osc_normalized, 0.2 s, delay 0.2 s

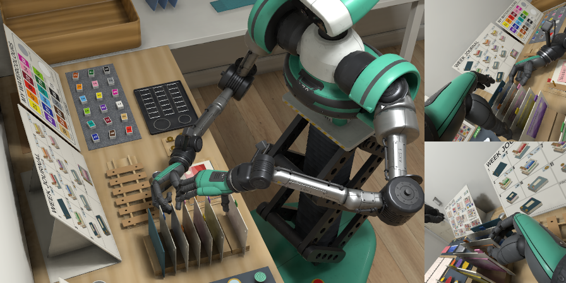R 566 -13 100, 32 92 -22, 95 -32 4, 10, tips 15 34 124, 24 59 125, 6 59 125, -10 40 66, -21 39 60. L 539 90 206, 12 -19 -98, -56 80 -22, 96, tips 15 12 123, 21 -106 124, 4 -106 125, -13 -107 122, -28 -104 102. Base. Camera 1242 1022 1553, -44 -56 -70, -79 61 1

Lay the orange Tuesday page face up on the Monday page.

[0.005, -0.002, -0.004, 0.000, 0.000, 0.000, 1.00, 0.001, 0.022, 0.000, 0.000, -0.023, 0.001, 0.000, -0.014, 0.002, 0.000, 0.000, 0.000, 0.000, 0.000, 0.000, 0.000, 0.000, 0.000, 0.000, 0.000, 0.000, -1.00, 0.000, 0.000, 0.000, 0.000, 0.000, 0.000, 0.000, 0.000, 0.000, 0.000, 0.000, 0.000, 0.000, 0.000, 0.000, 0.000, 0.000, 0.000]
